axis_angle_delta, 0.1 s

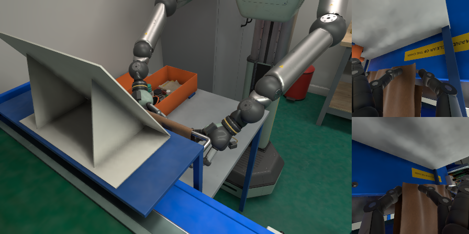R 836 -136 152, 58 51 -64, -65 76 1, 33, tips 0 -26 145, 23 102 129, 0 24 147, -23 103 129. L 845 82 145, 58 -51 -64, 65 76 -1, 33, tips 0 27 145, 23 -102 130, 0 -25 147, -23 -103 129. Base. Camera 1274 372 711, -62 -49 -61, -59 80 -5

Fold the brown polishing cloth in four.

right position: 0.0 0.0 0.1; gripper: 3.0; thumb: 0.0 0.2 0.0; index: 0.0 0.0 0.0; middle: 0.0 -0.2 -0.1; ring: 0.0 0.0 0.0
left position: 0.0 0.0 0.0; gripper: 3.3; index: 0.0 -0.1 -0.1; middle: 0.0 0.0 0.0; ring: 0.0 0.0 0.0
base: 0.0 0.0 0.0
